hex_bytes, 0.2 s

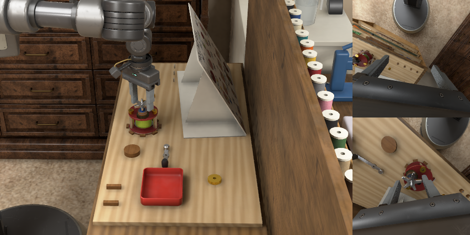R -110 930 1493, 0 100 0, -74 0 67, 55. L -334 763 1767, 0 100 0, -22 0 98, 110. Base. Camera 1912, -1 55 83, 100 1 0

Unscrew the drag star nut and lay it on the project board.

8007FF8007F6805B92804800800800800800800000800800800
